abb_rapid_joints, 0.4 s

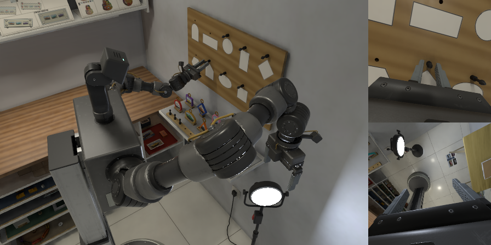R joints -32 147 42 90 -84 45 128, 503 -381 518, 0 0 -100, 0 -100 0, 110. L joints 42 62 -61 87 45 -18 62, 694 560 397, 93 19 32, 20 -98 1, 29. Torso joints 886. Base. Camera 30 -828 1209, 27 72 -63, 93 -37 -3
T_ROB_R: MoveAbsJ [-31.7,146.7,41.9,89.8,-83.7,45.4,128.5], vmax, fine, tool0;
T_ROB_R: g_MoveTo 110.0;
T_ROB_L: MoveAbsJ [41.7,62.1,-61.0,86.8,45.0,-18.0,61.7], vmax, fine, tool0;
T_ROB_L: g_MoveTo 28.5;
Set_torso [885.6];
Set_base [0.0,0.0,0.0];

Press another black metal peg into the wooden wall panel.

T_ROB_R: MoveAbsJ [-31.9,146.9,41.8,89.4,-83.6,45.5,128.2], vmax, fine, tool0;
T_ROB_L: MoveAbsJ [34.3,71.4,-61.8,102.2,42.1,-29.0,62.7], vmax, fine, tool0;
Set_base [0.1,0.0,0.0];
